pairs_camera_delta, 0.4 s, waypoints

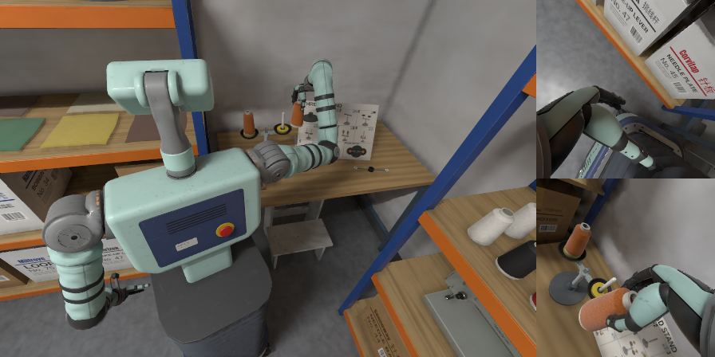R 130 -312 1070, -3 72 70, -44 -64 63, 39, tips 12 12 104, 18 63 105, 3 64 105. L -548 481 1109, 74 0 67, 61 -42 -67, 81, tips 13 10 103, 18 -89 104, 3 -89 105. Base. Camera 1657, 6 -71 -70

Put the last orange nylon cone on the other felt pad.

R: position x=-32 y=-72 z=+24 rotation rx=+1.0 ry=-7.0 rz=-7.0 grip=-15 thumb thumb_x=+1 thumb_y=+17 thumb_z=-3 index index_x=-1 index_y=-11 index_z=-2 middle middle_x=+1 middle_y=-7 middle_z=-2 | L: position x=+0 y=+0 z=+0 rotation rx=+0.1 ry=+0.0 rz=+0.0 | base forward=+0 left=+0 turn_left=+0.0
